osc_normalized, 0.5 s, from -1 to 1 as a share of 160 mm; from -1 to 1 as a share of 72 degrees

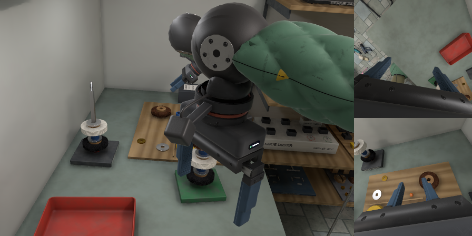R 242 -965 196, 57 -42 -71, -60 -80 0, 46. L 825 -125 475, 0 0 -100, 0 -100 0, 110. Base. Camera 1091 112 777, -56 -68 -48, -79 61 6

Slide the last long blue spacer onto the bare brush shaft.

[-0.307, -0.068, -0.479, -0.002, 0.004, -0.030, 0.17, 0.000, 0.000, 0.000, 0.000, 0.000, 0.000, -1.00, 0.000, 0.000, 0.000]
